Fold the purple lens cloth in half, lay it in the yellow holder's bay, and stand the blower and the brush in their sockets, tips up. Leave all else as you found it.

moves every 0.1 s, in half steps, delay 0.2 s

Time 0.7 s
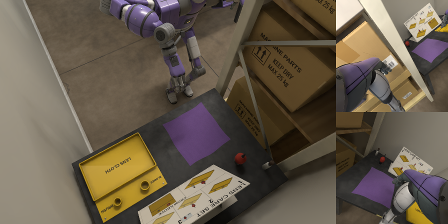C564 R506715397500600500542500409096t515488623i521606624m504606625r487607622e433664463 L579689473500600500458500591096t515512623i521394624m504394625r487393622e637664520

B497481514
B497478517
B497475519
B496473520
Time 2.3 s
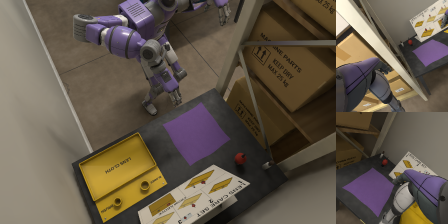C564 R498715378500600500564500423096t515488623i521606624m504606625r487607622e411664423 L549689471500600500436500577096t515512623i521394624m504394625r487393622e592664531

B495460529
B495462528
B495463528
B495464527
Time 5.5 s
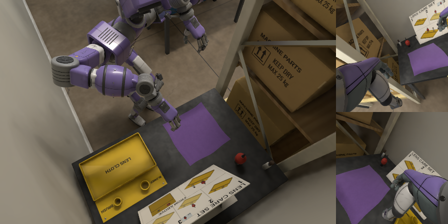C564 R496727351500600500577500436062t515509624i521585626m504585625r488585622e403665372 L525706436500600501423499564062t515492624i521415626m504415625r488415622e548672514

R518550487499512498500t500499500i500498500m500498500r500498500 L529570403497514500500t500501500i500502500m500502500r500502500
R518550487499514498500t500503500i500496500m500496500r500496500 L529570403499514498500t500497500i500504500m500504500r500503500
R519548488500512500500t500504500i500497500m500498500r500497500 L530568404499512498500i500502500m500501500r500502500
R520546490500512500500t501512498i500493499m500496499 L533568404497512500500t500489499i500506499m500503499e494540442
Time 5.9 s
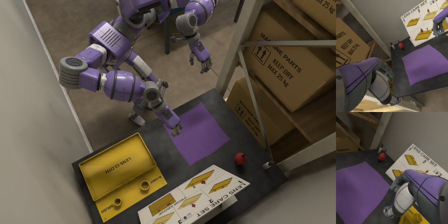C564 R500737348500600500571500430051t515514624i521580626m504580625r488579622e410665370 L531720416500600500429499571051t515486624i521420626m504420625r488421622e550680501

R522544491500512500500t500501500i500499500m500499500 L537568409497512500500t499500500i500501500m500501500
R520542490499512498500t500506499i500495499m500496499 L540568409499512498500t500494499i500505499m500504499
R522538489499512498500t499495501i500502500m500500501 L543570409499512498500t500503500i500499500m500501500
R521532487502512499500 L545566415497512500500i500499500
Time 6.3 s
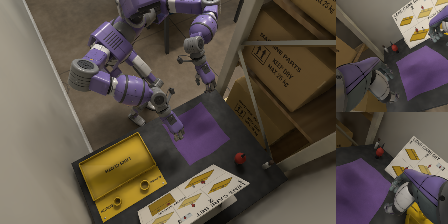C564 R504747346500600500564500423040t516521624i521575625m504576625r488577622e419666368 L538735396500600501436499577042t515481624i521425625m504423625r488423622e548689488

R518528490502512499500 L548564421497512500500m500499501
R516522491500512500500 L549560428497510500500e471538449
R516518491500510500500e524512494 L545554436497510500500
R512512492499506498500e512516492 L537538454
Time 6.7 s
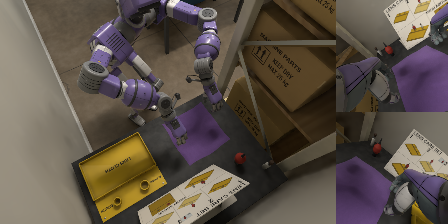C564 R508754343500600500557500418044t515518624i521576625m504576626r488577622e427668366 L548749378500600501443499582043t515482624i521424625m504424625r488423622e544700475

R505508496499504498500e503518492 L523526472499504498500
R502502499e500512494 L512510487
hold
hold
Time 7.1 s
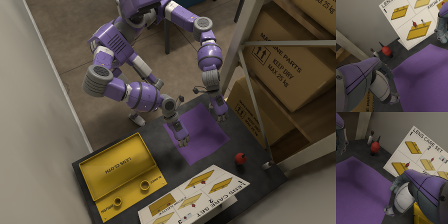C564 R510756342501600500553499415044t515517624i521576625m504576626r488577622e431671365 L554756370500600500447500585044t515482624i521424625m504423626r488423622e538705466

hold
R500512500 L502510499
R500524500501500502500 L502524499
R500544500 L502544499
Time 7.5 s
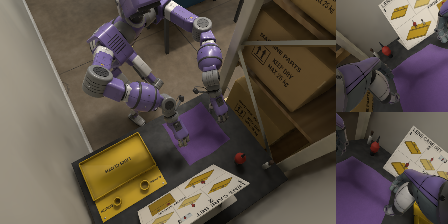C564 R511756342501600500553499416044t515517624i521576625m504576626r488577622e431672365 L554756369500600500447500585044t515482624i521424625m504423626r488423622e537706466

R500558500 L502560499499502498500
R498564501 L500562500
R500554500500502500500 L500554500
R501540502 L500540500
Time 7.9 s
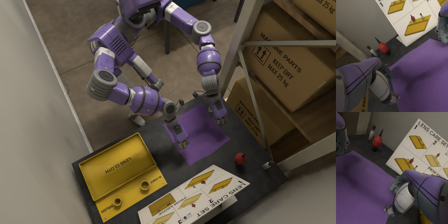C564 R510766342500600500553500415044t515517624i521576625m504576626r488577622e434675363 L555766369501600500447501585044t515482624i521424625m504423626r488423622e537710465

R501526502 L500528500
R500514500 L500516500
R500506500 L500506500
hold
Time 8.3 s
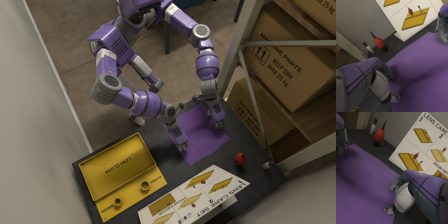C564 R511774342500600500553500415044t515517624i521576625m504576626r488577622e437680362 L555774369501600499447501585044t515482624i521424625m504424625r488423622e536716465

R500504500
hold
Rm500501500
Rt500504500i500498500m500497500r500497500 Lt500498500i500502500m500503500r500503500
Rt500509500i500492500m500491500r500491500 Lt500492500i500508500m500509500r500508500
Rt500513500i500489500m500488500r500488500 L502502499t500488500i500512500m500512500r500512500
Rt500512500i500489500m500487500r500488500 Lt500489500i500511500m500513499r500512500
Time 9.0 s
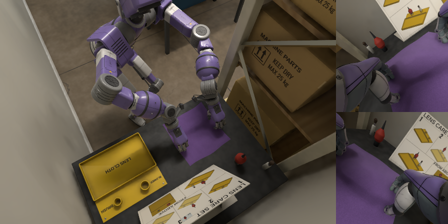C564 R511774342500600500553500415043t515518625i521575625m504576625r488575622e437681362 L555774369501600499447501585043t515482624i521425625m504424625r488424622e536716465

R497504500t500512499i500489500m500501499r500489500 Lt500490500i500512500m500513499r500512500
Rt501505499i500498500m500497499r500496500 Lt500491500i500505500m500506500r500505500
Rt501511496i500495498m500494498r500497500 Lt500496500i500505500m500505500r500504500
Rt502517494i500492497m500490498 Lt500499500i500501500m500501500r500502500
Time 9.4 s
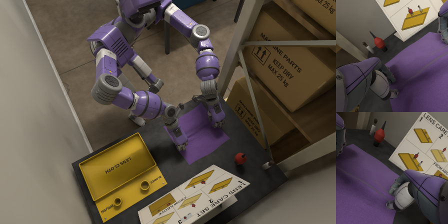C564 R511774342500600500553500415020t515531625i521562625m504568625r488561622e437681362 L555774369501600499447501585017t515471625i521439626m504438625r488439622e536716465

Lt501492498i500505499m500503499r500507500
R500502500r500499500 Lt501484495i500509497m500504498
Rt500506498i499495499m500498500r500498500 L502504499t502479493i499511496m500506498
R500502500m500498500 Lr500502500
